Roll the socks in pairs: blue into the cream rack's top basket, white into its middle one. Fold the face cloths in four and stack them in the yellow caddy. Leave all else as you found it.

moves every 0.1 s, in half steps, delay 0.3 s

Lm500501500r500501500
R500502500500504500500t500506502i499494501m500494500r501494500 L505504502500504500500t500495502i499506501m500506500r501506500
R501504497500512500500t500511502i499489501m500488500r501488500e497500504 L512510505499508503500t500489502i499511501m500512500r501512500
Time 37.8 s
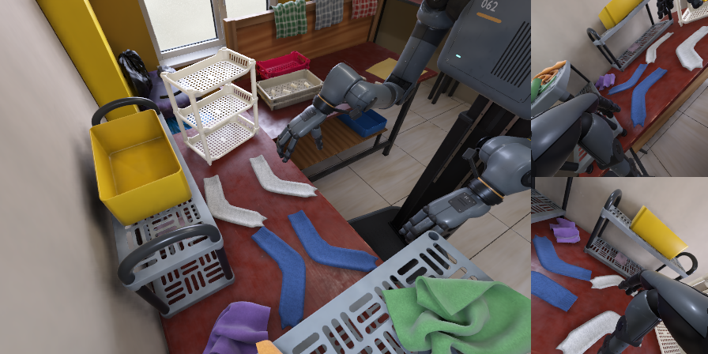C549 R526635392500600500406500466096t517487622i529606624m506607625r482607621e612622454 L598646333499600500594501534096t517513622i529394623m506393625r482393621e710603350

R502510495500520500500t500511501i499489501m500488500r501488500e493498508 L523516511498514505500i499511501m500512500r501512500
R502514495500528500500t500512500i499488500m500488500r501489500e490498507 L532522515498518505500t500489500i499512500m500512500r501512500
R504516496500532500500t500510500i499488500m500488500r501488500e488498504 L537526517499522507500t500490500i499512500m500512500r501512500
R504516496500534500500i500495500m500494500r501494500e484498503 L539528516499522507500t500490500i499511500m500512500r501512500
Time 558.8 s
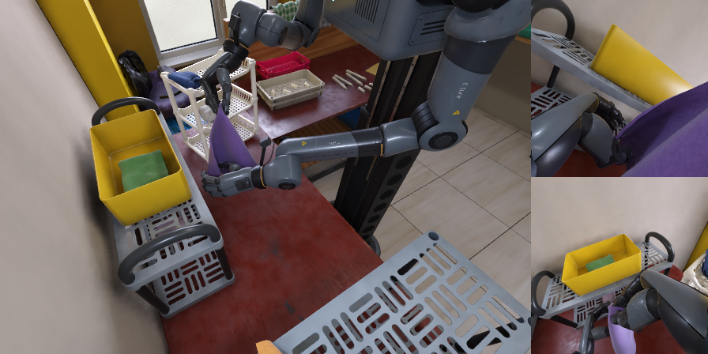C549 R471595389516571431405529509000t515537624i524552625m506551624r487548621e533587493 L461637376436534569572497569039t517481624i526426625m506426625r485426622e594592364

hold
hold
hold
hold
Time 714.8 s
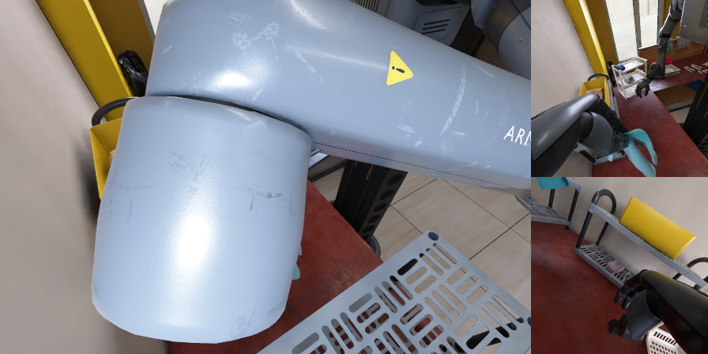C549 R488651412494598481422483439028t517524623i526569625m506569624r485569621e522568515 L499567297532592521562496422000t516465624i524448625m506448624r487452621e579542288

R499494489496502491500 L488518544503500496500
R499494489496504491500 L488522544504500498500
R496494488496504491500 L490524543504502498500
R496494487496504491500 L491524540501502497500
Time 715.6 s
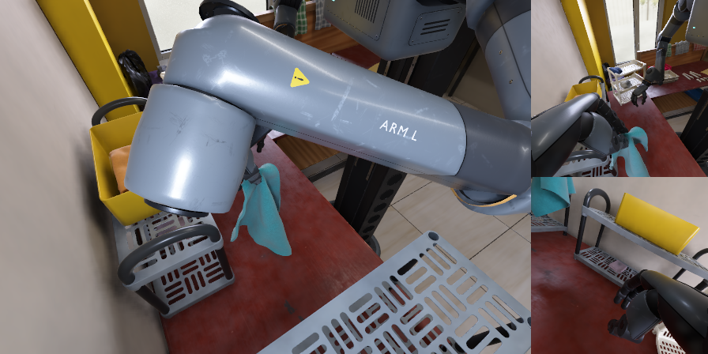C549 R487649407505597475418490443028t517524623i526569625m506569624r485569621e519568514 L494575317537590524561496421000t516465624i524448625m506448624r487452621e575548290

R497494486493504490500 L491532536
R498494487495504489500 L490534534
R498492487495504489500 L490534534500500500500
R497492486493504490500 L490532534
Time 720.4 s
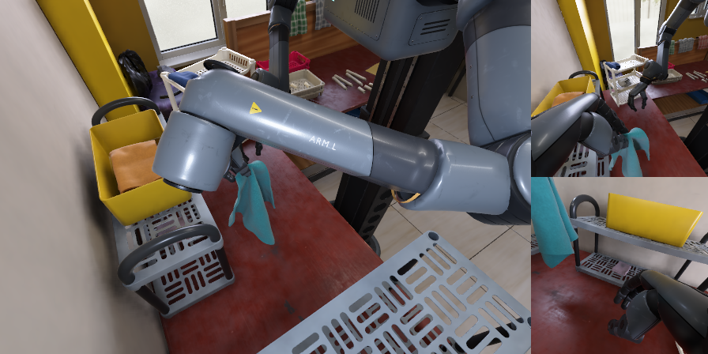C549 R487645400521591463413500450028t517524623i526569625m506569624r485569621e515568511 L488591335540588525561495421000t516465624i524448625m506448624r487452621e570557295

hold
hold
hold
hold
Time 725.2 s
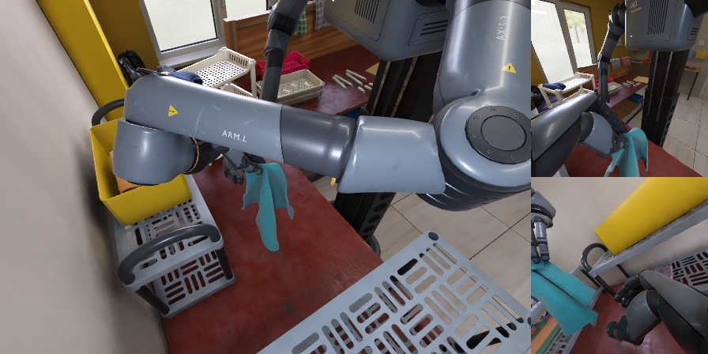C549 R486637373552529420415508448036t517521623i526573625m506573624r485573621e514581495 L495591337558581506500507400000t517465624i524448625m506449624r487452621e550547295

hold
hold
hold
hold
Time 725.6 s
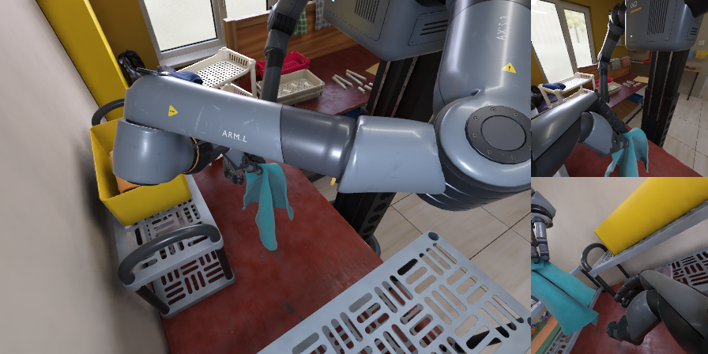C549 R486637373552529420415508448036t517521623i526573625m506573624r485573621e514581495 L495591337558581506500507400000t517465624i524448625m506449624r487452621e550547295

hold
hold
hold
hold
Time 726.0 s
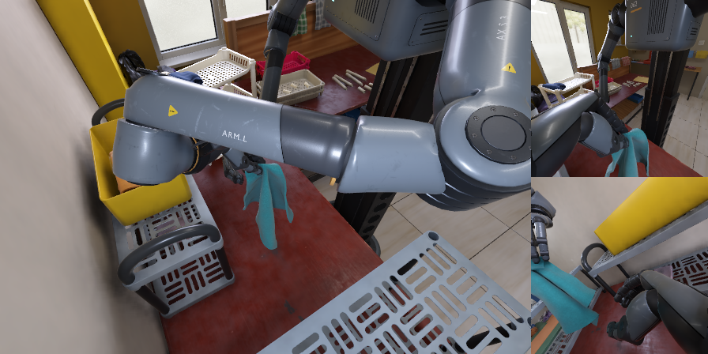C549 R486637373552529420415508448036t517521623i526573625m506573624r485573621e514581495 L495591337558581506500507400000t517465624i524448625m506449624r487452621e550547295

hold
hold
hold
hold
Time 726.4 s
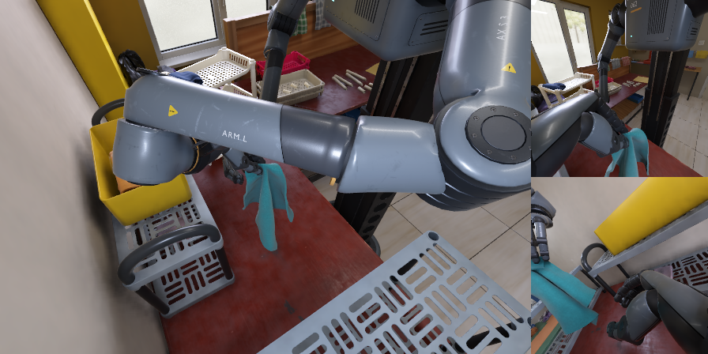C549 R486637373552529420415508448036t517521623i526573625m506573624r485573621e514581495 L495591337558581506500507400000t517465624i524448625m506449624r487452621e550547295

hold
hold
hold
hold
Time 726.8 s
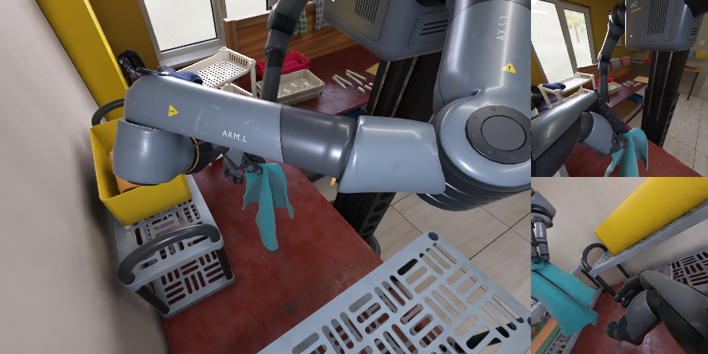C549 R486637373552529420415508448036t517521623i526573625m506573624r485573621e514581495 L495591337558581506500507400000t517465624i524448625m506449624r487452621e550547295

hold
hold
hold
hold
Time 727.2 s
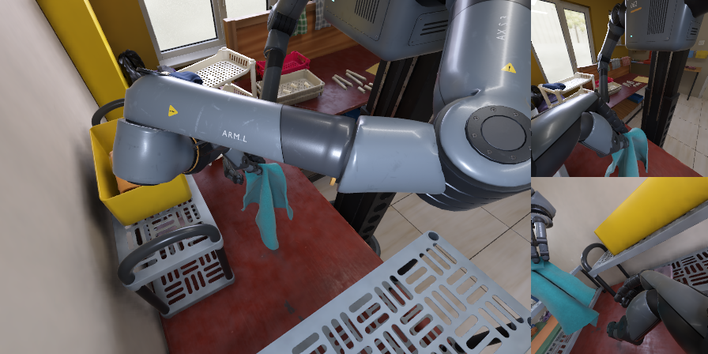C549 R486637373552529420415508448036t517521623i526573625m506573624r485573621e514581495 L495591337558581506500507400000t517465624i524448625m506449624r487452621e550547295

hold
hold
hold
hold
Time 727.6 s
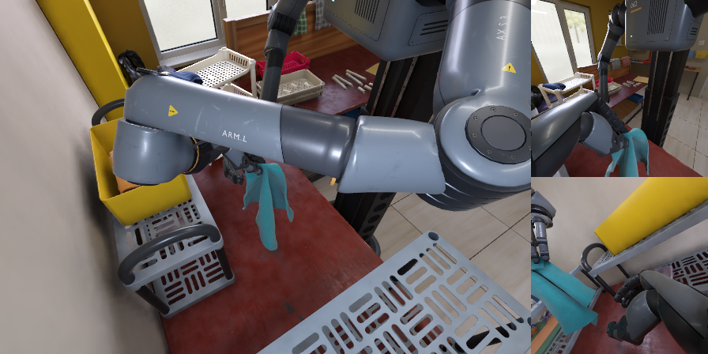C549 R486637373552529420415508448036t517521623i526573625m506573624r485573621e514581495 L495591337558581506500507400000t517465624i524448625m506449624r487452621e550547295

R498500501 L500500500499494503500
L499502498498486505500
R498502501 L498504496497476508500
R498502501500502500500 L498506496496468511500
R496502502 L498506496495466512500
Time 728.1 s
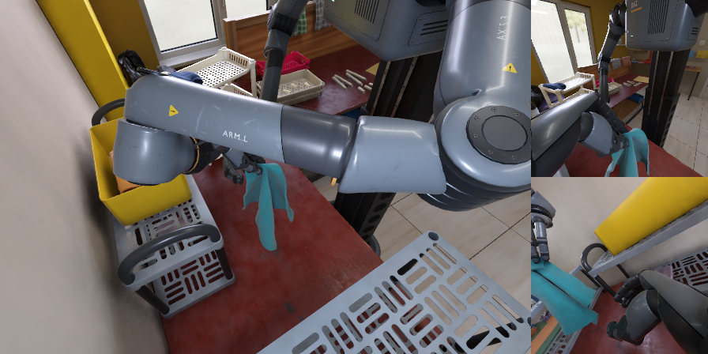C549 R486637373552529420415508448036t517521623i526573625m506573624r485573621e514581495 L495591337557582506501507400000t517465624i524448625m506449624r487452621e551547294

L498506496494466510500
R496502502500502500500 L498506496495466509500
R496504502 L496508497495466509500
R496504502 L497508499493466508500
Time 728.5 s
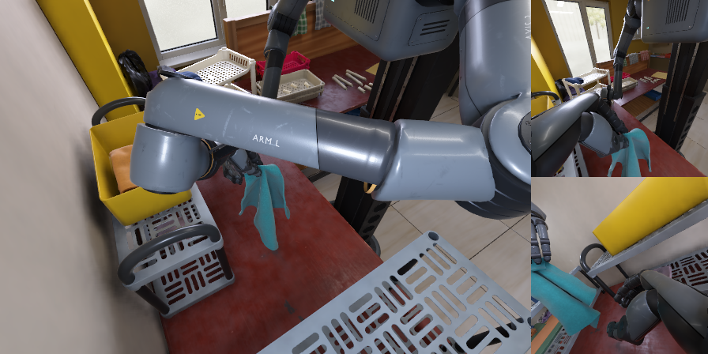C549 R485637373552529419415508448036t517521623i526573625m506573624r485573621e514581495 L494593336547587516525504403000t516465624i524448625m506449624r487452621e562545290

R496502502500502500500 L497506499493466508500
R496502502 L499506498494466505500
R496504502 L499506498494466505500
R495504503500502500500 L497506499492466506500
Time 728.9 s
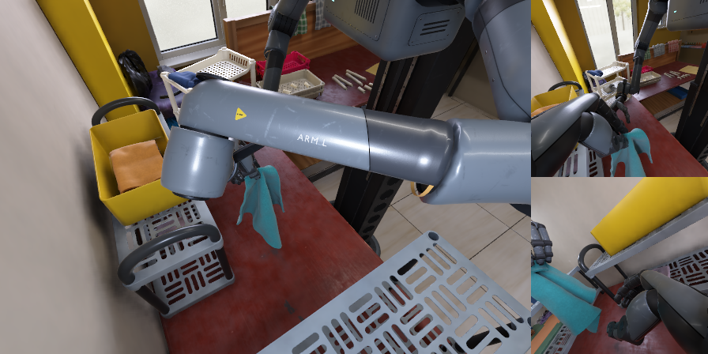C549 R484638374551529419414509449036t517521623i526573625m506573624r485573621e515581495 L493595336537590523549502413000t516464624i524448625m506448624r487452621e572542288

R495504503 L497506499491464504500
R495504503500502500500 L497506499493464504500
R495504503 L496508502493466504500e527468496
R495504503500502500500 L496508502490466503500
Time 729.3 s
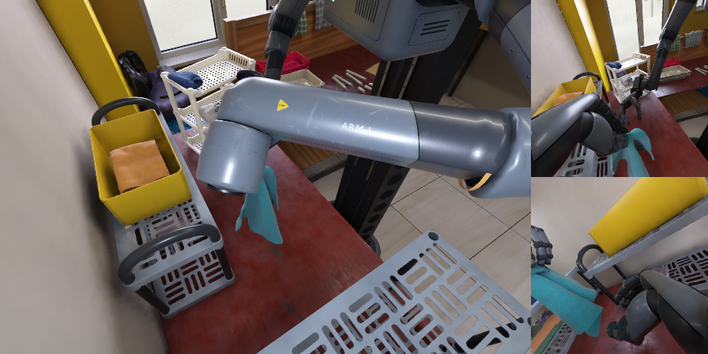C549 R483639374550529418414509450036t517521623i526573625m506573624r485573621e515581494 L492596336528592526567500426000t515464624i524448625m506448625r487452621e579538287

R495504503 L496508502489466501500
R495506503500502500500 L496508504491466500500
R495506503 L496508504492466502500
R495506503500502500500 L496508504492466502500
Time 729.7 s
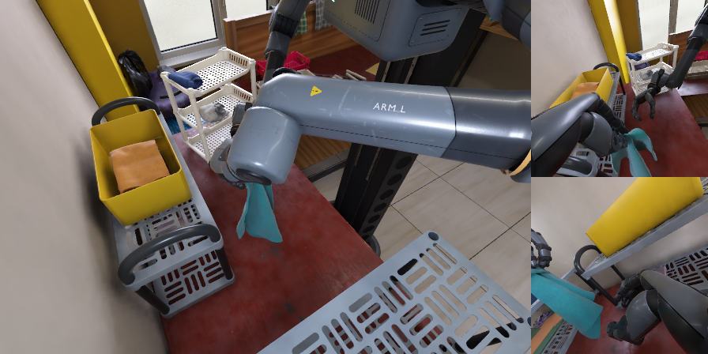C549 R482640374549529418413509451036t517521623i526573625m506573624r485573621e515582494 L491598336519595526586497449000t514464624i524449625m506447625r487452621e586531286

R493506504 L496506504491464500500
R495506503500502500500 L496506504493464499500
R494504501500502500500 L496506504493464499500
R494506501502504499500 L496506504493464499500
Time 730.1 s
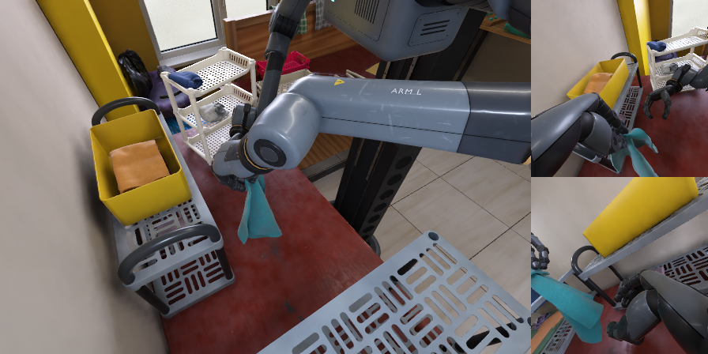C549 R480641375548529417412508452036t517521623i526573625m506573624r485573621e516582493 L490599337513596524595495469000t514464624i524449625m506447625r487452621e588530286

R494506501 L496504504496464500500
R494506501500502500500 L497504504497464499500
R493504499 L499502503497464499500
R495504498501502502500 L502502504497464499500
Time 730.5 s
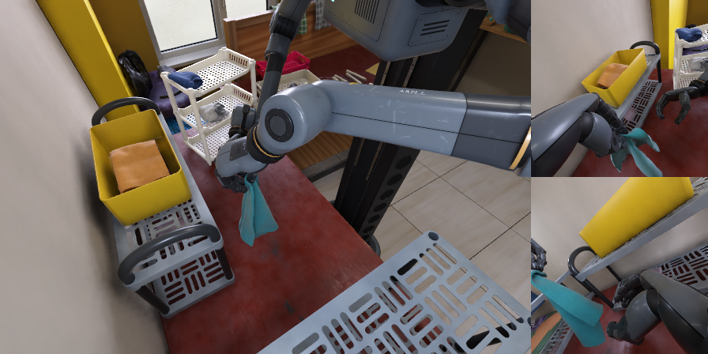C549 R479642375546529416412509454036t517521623i526573625m506573624r485573621e516583493 L489601338508597522600493495000t513464624i524449625m506446625r487452621e590535288

R496504500 L502500504500464500500
R496506500500502500500 L504500503500464500500
R495506498 L504500503500464500500
R495506498500504500500 L504502504501466502500
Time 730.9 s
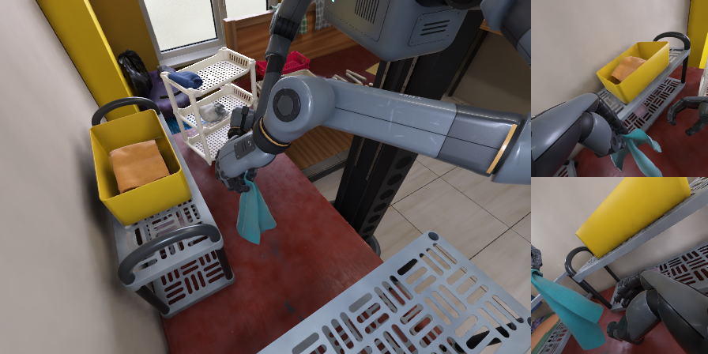C549 R478643375545530416411509455036t517521623i526573625m506573624r485573621e516583492 L489601339501598522596493525000t513464624i524449625m506446625r487452621e592546291

R495504498 L505502506501466502500
R496504500500502500500 L507500505501464502500
R495504498500502500500 L507500505501464502500
R495506498 L508502507503466501500
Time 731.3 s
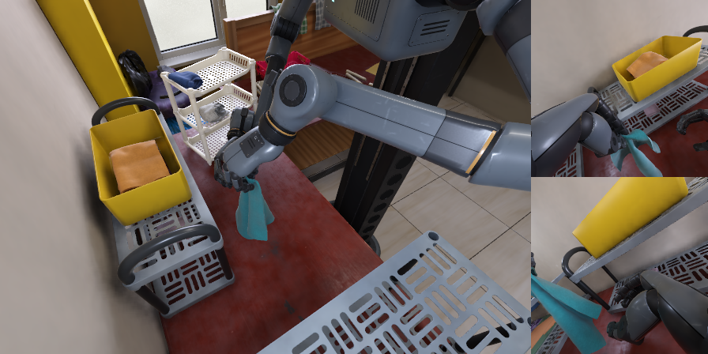C549 R476645375543529415410509457036t517521623i526573625m506573624r485573621e517584490 L489601339495597522586493550000t512463624i524450625m506446625r487452621e592555295

R495506498500502500500 L510502506503466501500
R495504498 L510502506501464502500e489530519
R495504498500502500500 L512500505502464504500e491530522
R495504498500504500500 L512500507503466505500e494532528
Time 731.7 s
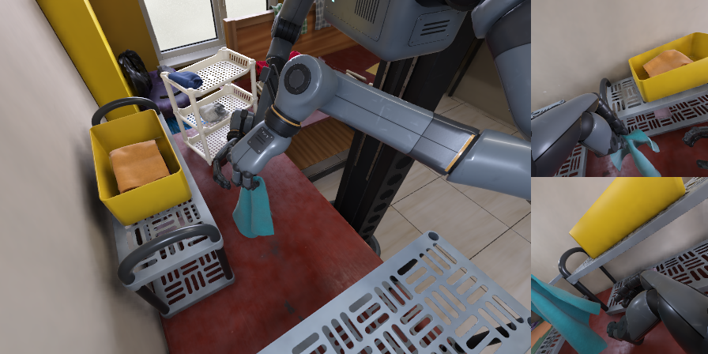C549 R475646374543529414410509458036t517521623i526573625m506573624r485573621e517585489 L490601340488597522573493568000t512463624i524450625m506446625r487452621e591561298

R496504500 L512502507503466505500e494534528
R496504500500502500500 L512500507501464506500e492534529
R495504498500502500500 L512500507501466506500
R496504497 L512500505500472504500
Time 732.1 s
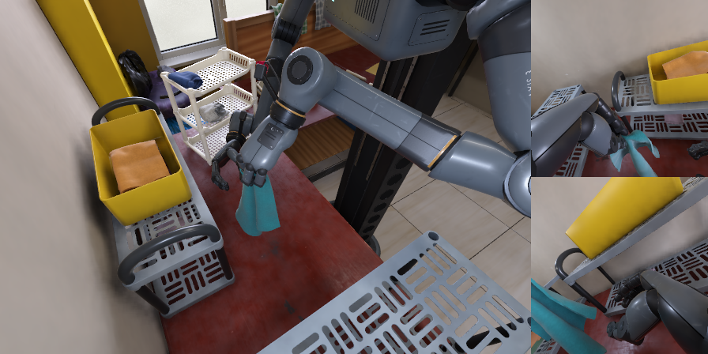C549 R474647374541529413409509460036t517521623i526573625m506573624r485573621e518586488 L493601342479596519550494587000t512463623i524450625m506446626r487452621e590570305

R497504499 L509502505500480504500
hold
hold
hold
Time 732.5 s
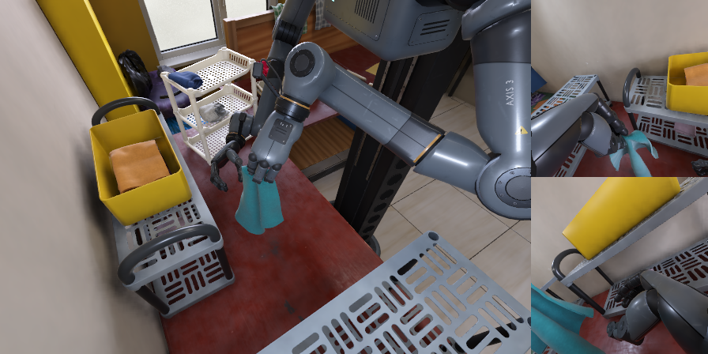C549 R473647374540529413408509461036t517521623i526573625m506573624r485573621e518586487 L495601343471595514530495595000t511463623i524450625m506446626r487452621e589574309

hold
hold
hold
hold
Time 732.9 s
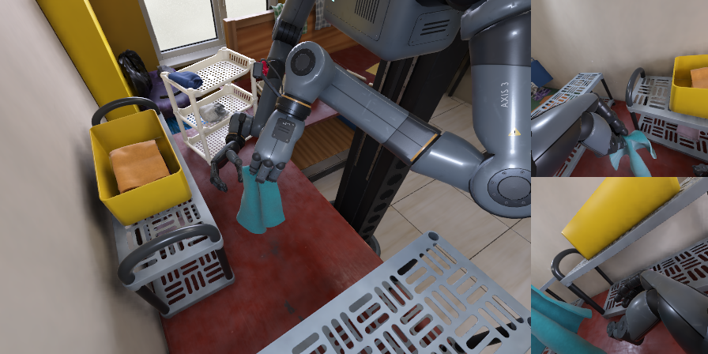C549 R473648374540529413408509461036t517521623i526573625m506573624r485573621e518586487 L495602343470594513527495596000t511463623i524450625m506445626r487452621e589575311

hold
hold
hold
hold
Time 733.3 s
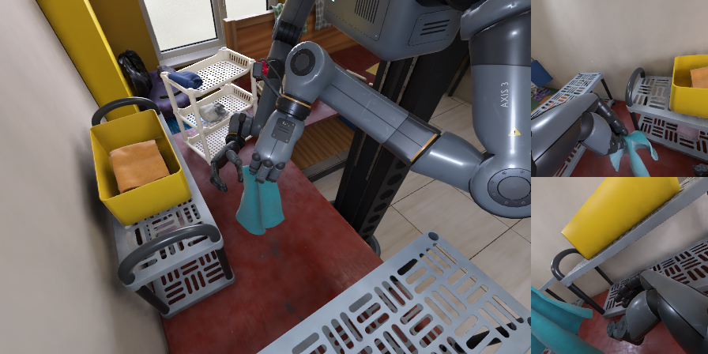C549 R473648374540529413408509461036t517521623i526573625m506573624r485573621e518586487 L495602343470594513527495596000t511463623i524450625m506445626r487452621e589575311

hold
hold
hold
hold
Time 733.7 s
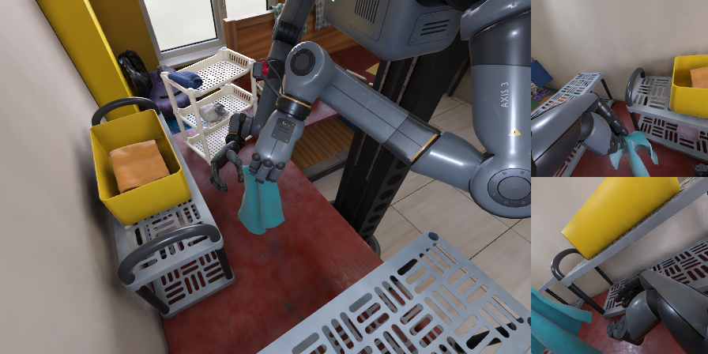C549 R473648374540529413408509461036t517521623i526573625m506573624r485573621e518586487 L495602343470594513527495596000t511463623i524450625m506445626r487452621e589575311

R504498494497504504500t500498500i500502500m500502500r500502500
R507496488497506508500
R513494480497508513500t500498500r500502500
R514492475494510514500
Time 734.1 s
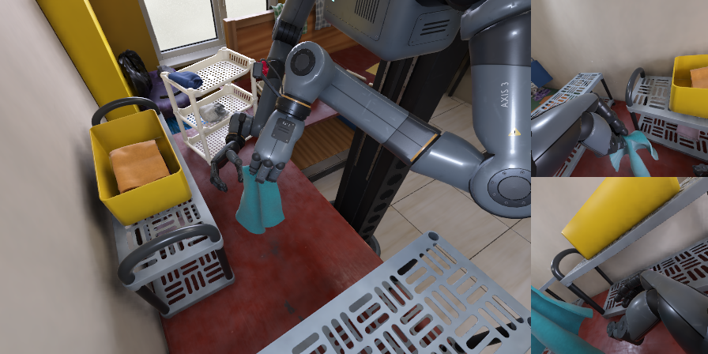C549 R473648374540529413408509461036t517521623i526573625m506573624r485573621e518586487 L495602343470594513527495596000t511463623i524450625m506445626r487452621e589575311

R517494471495512516500
R518494469495512516500
R516494465495510513500
R515496463497508513500
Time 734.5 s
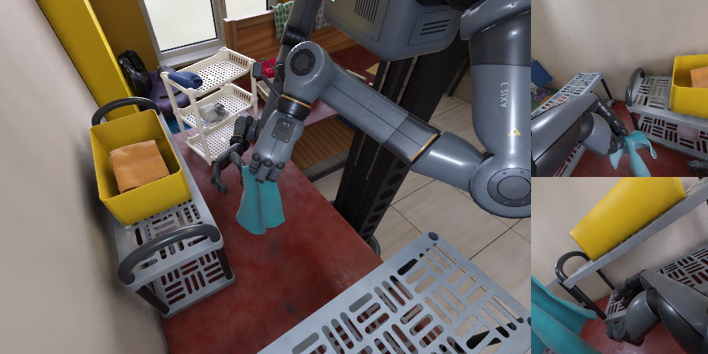C549 R475646369531529409406499467039t517519623i526575625m506575624r485575621e530591481 L495602343470594513527495596000t511463623i524450625m506445626r487452621e589575311

R515498462498508510500
R514498460497506508500
R512498461498504505500
R509498460500502504500
